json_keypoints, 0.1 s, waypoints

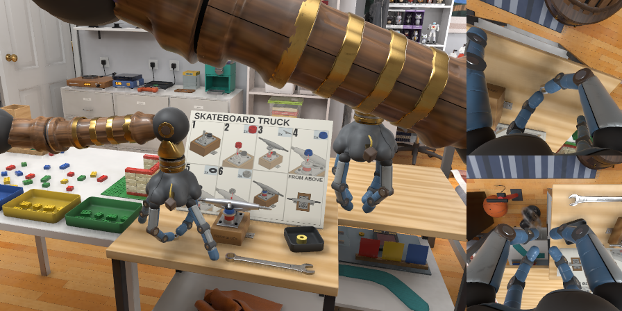R 568 -512 160, 0 0 -100, 68 73 0, 36, tips 0 -27 179, 28 0 179, 0 28 179, -28 0 178. L 507 -97 26, 0 0 -100, -91 40 0, 10, tips 0 15 163, 128 0 171, 0 -15 163, -127 0 172. Base. Camera -274 -456 543, 91 25 -34, 27 -96 2
{"right": {"points": [568.0, -511.8, 280.0, 549.0, -532.5, 160.0, 587.0, -491.8, 159.9], "thumb": [0.0, -27.3, 178.9], "index": [27.7, 0.0, 178.9], "middle": [-0.4, 27.9, 178.7], "ring": [-27.6, -0.1, 178.5]}, "left": {"points": [507.3, -97.1, 146.2, 493.6, -91.3, 26.2, 521.4, -103.6, 26.2], "thumb": [0.0, 14.9, 162.6], "index": [128.2, 0.3, 170.8], "middle": [0.0, -15.1, 162.7], "ring": [-126.9, 0.0, 171.6]}, "base": [0.0, 0.0, 0.000]}

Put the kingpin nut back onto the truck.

{"right": {"points": [567.6, -512.9, 279.5, 547.9, -533.2, 159.5, 586.8, -492.6, 159.4], "thumb": [0.0, -27.4, 178.9], "index": [27.1, 0.0, 178.8], "middle": [-0.4, 28.9, 178.6], "ring": [-27.9, -0.1, 178.6]}, "left": {"points": [512.7, -104.4, 158.8, 503.4, -101.6, 38.8, 522.4, -108.0, 38.9], "thumb": [0.0, 13.4, 161.3], "index": [126.3, 0.2, 172.1], "middle": [0.0, -11.3, 160.2], "ring": [-127.1, 0.0, 171.6]}, "base": [0.1, -0.1, 0.000]}
